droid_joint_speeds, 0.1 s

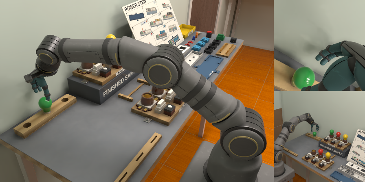R joints -15 46 -2 51 -20 52 37, 674 113 101, 0 0 -100, 97 -25 0, 56, tips 13 5 104, 20 74 105, 6 74 105. Torso joints 411. Base. Camera 26 560 578, 44 -71 -54, -85 -53 0

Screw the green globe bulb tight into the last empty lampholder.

[-0.01, -0.01, -0.04, 0.24, -0.03, -0.22, 0.08, 0.30, 0.000, 0.000, 0.000, 0.000, 0.000, 0.000, 0.000, 0.000, 0.000, 0.000, 0.000, 0.000, 0.00]
